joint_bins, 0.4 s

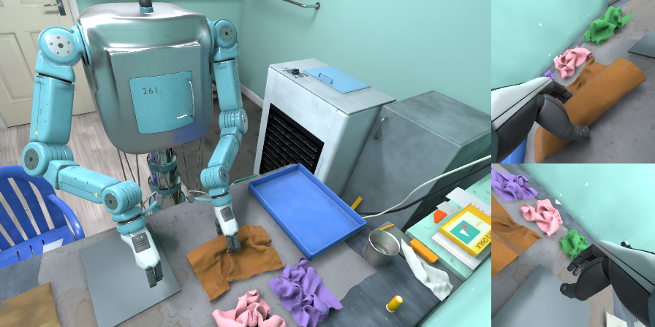R joints 28 26 -36 92 14 -67 36, 524 -202 104, 0 0 -100, 100 0 0, 28, tips 15 25 124, 21 68 126, 4 68 125. L joints 26 3 -47 74 -11 -62 53, 496 37 32, 4 0 -100, -100 -2 -4, 49, tips 16 -12 125, 21 -76 125, 5 -77 126. Torso joints 428. Base. Camera 945 -253 814, -62 46 -64, 53 84 9

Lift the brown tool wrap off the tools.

128 128 128 128 128 128 128 75 128 128 128 128 128 128 128 128 128 130 130 131 148 133 108 123 90 128 128 128 128 128 128 128 128 128 128 128 128 128
